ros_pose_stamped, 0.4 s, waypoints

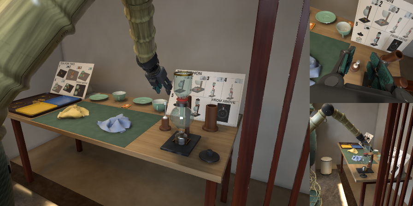R 865 108 226, 65 26 -71, 38 -92 1, 44. Base. Camera 207 -612 473, 61 73 -31, 77 -64 -1
pose: {position: {x: 0.8652, y: 0.1077, z: 0.2264}, orientation: {x: -0.906, y: -0.183, z: -0.375, w: 0.071}}
gripper: {position: 0.0440}
base: {forward: 0.0000, left: 0.0000, turn_left: 0.000}

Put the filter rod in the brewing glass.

pose: {position: {x: 0.8843, y: 0.1143, z: 0.1762}, orientation: {x: -0.906, y: -0.182, z: -0.376, w: 0.071}}
gripper: {position: 0.0320}
base: {forward: 0.0002, left: 0.0000, turn_left: 0.000}
